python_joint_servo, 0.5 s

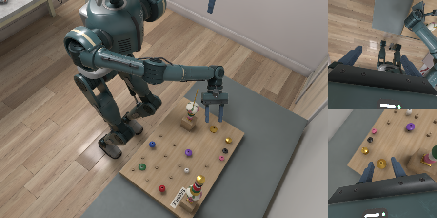R joints 98 -11 -120 55 -105 88 118, 603 -32 90, 44 -54 -71, -77 -64 1, 49. L joints 155 33 -120 79 -41 110 -139, 392 214 456, 0 0 -100, 0 -100 0, 110. Torso joints 351. Base. Camera 741 -745 1118, -28 50 -82, 82 57 7
right.servo_j([1.704, -0.191, -2.101, 0.960, -1.840, 1.541, 2.057])
right.gripper.move(0.049)
left.servo_j([2.704, 0.577, -2.101, 1.387, -0.716, 1.925, -2.431])
left.gripper.move(0.110)
torso.move(0.351)
base.move(0.000, 0.000, 0.000)

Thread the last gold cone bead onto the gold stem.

right.servo_j([1.663, -0.203, -2.117, 0.871, -1.860, 1.493, 2.001])
right.gripper.move(0.046)
